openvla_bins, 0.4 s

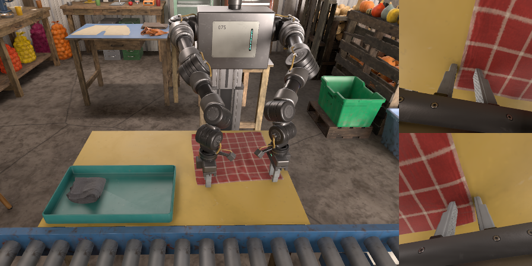R 32 185 1069, -1 82 57, 9 57 -82, 31. L 294 170 1096, -1 83 56, -9 -56 83, 30. Base. Camera 1572, 1 -84 -55

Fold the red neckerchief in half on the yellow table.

128 126 133 127 128 128 41 128 126 132 128 128 128 41 128 128 128
